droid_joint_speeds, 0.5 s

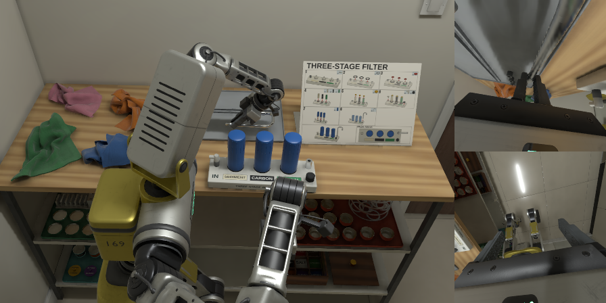R joints 132 44 -94 117 -52 98 -105, 309 -143 1112, 0 0 -100, 0 -100 0, 110. L joints -19 111 -13 90 -72 100 -8, 217 552 911, -65 4 -76, -7 -100 0, 15. Torso joints 364. Base. Camera 196 -675 1938, 0 72 -69, 100 1 1

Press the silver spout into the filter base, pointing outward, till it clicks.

[0.00, 0.00, 0.00, 0.00, 0.00, 0.00, 0.00, 0.00, 0.75, 0.14, 0.00, 0.41, 0.00, -0.18, -0.40, 1.00, 0.000, 0.000, 0.000, 0.000]
